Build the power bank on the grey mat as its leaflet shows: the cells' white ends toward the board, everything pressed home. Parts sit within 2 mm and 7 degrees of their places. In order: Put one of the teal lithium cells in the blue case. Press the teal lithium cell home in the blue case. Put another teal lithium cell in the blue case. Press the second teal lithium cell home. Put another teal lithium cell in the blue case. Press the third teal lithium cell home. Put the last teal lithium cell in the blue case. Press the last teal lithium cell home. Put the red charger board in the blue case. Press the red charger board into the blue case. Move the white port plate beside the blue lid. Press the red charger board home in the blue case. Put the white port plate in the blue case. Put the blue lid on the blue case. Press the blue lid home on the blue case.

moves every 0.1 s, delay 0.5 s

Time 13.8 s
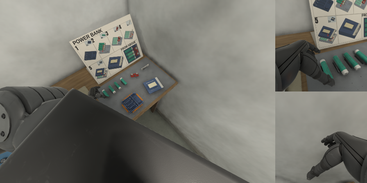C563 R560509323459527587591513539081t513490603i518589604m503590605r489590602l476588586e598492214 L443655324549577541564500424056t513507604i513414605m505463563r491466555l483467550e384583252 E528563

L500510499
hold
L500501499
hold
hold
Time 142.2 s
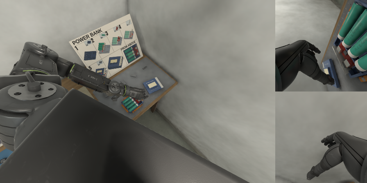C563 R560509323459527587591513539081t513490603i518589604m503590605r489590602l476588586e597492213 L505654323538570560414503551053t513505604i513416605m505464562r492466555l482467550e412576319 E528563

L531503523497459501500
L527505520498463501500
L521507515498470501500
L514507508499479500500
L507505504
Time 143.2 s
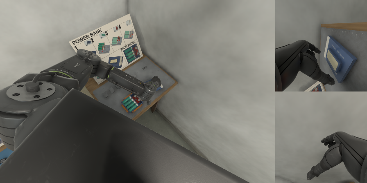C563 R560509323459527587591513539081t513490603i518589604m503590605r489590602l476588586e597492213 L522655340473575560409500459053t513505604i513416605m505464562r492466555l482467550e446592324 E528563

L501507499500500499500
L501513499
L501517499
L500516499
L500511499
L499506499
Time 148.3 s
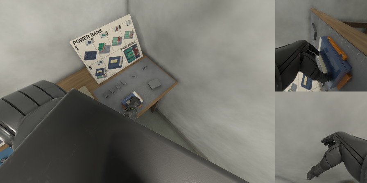C563 R560509323459527587591513539081t513490603i518589604m503590605r489590602l476588586e597493215 L489661310457574552424501436040t508496605i510426606m505462553r491464547l482465543e418618253 E528563

Lt502474497i503526497
L499499499
hold
hold
Lt500474497
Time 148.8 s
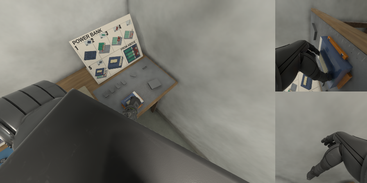C563 R560509323459527587591513539081t513490603i518589604m503590605r489590602l476588586e597492214 L488660309457574552423500436039t511496605i512425606m505462553r491464547l482465543e418617250 E528563

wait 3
L499500499t499482499i501519499
Lt500495500i501505500
Lt500501500i500499500
Lt500501500i500499500
Lt500502500i500499500
Lt500502500i500498500
Lt500506500i500495500m500500502r500500501l500500501
Li500494500m500500505r500501503l500501503
Lt501505500i501497500m500502506r500502506l501502506
Lm500501506r500500504
Lm500500504r500500502l500500503
Li500499500m500499503r500500502l500500502
Lm500500502
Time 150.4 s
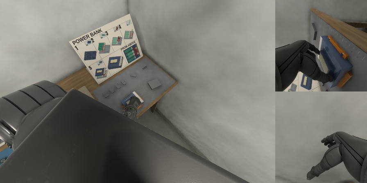C563 R560509323459527587591513539081t513490603i518589604m503590605r489590602l476588586e597492214 L488660309457574551423500436048t512502605i512419606m505463554r491464547l482465543e417617250 E528563

hold
Lt500498500i500502500r500501502
Lt500491502i500509502m500500499r500500501
Lt500501500i500500499m500499500r500500502
L499497500t500495501i500504501r500500501
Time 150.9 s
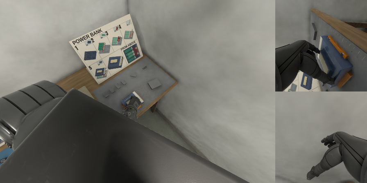C563 R560509323459527587591513539081t513490603i518589604m503590605r489590602l476588586e597492214 L488660309457574551423500436053t512505605i513416605m505463561r491466553l482467549e418617250 E528563

L499490500t500491500i500508501m500500498r500500498l500500498e501499492
L496481501t501487501i501512502l501500498e501498487
L490471505t500507498i500494498m500501501r500500501l500500501e497495484
L481464509i500490498m500500502r500500502e492492484
L475461513e485490491
L472463514i500496499e485490492
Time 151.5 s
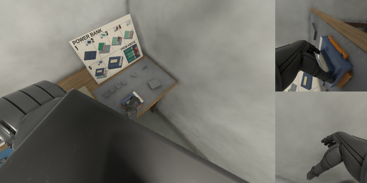C563 R560509323459527587591513539081t513490603i518589604m503590605r489590602l476588586e597492214 L488660309457574551423500436047t512501606i513420606m505463562r491466555l482467550e417617250 E528563

L476469513e489492491
L481476510e493494493
hold
hold
L498497500
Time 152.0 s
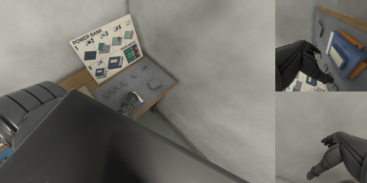C563 R560509323459527587591513539081t513490603i518589604m503590605r489590602l476588586e597492214 L483648312457575551423500436052t512504604i513416605m505463562r491466555l482467550e414614245 E528563

hold
hold
hold
hold
hold
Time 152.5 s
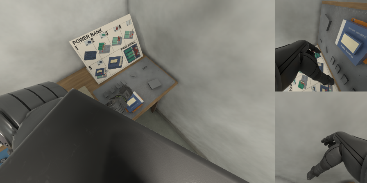C563 R560509323459527587591513539081t513490603i518589604m503590605r489590602l476588586e597492214 L477641316457574551423500436053t512505604i513416605m505463562r491466556l482467550e412613243 E528563

hold
hold
hold
hold
hold
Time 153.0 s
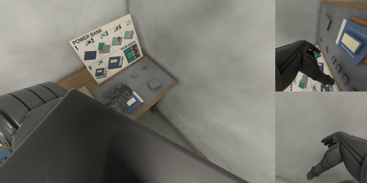C563 R560509323459527587591513539081t513490603i518589604m503590605r489590602l476588586e597492214 L477640316457574551423500436053t512505604i513416605m505463562r491466556l482467550e412613243 E528563

hold
hold
hold
hold
hold
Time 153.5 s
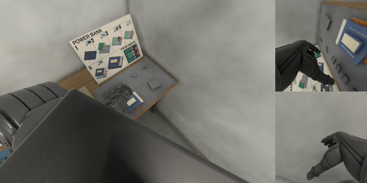C563 R560509323459527587591513539081t513490603i518589604m503590605r489590602l476588586e597492214 L477640316457574551423500436053t512505604i513416605m505463562r491466556l482467550e412613243 E528563

done
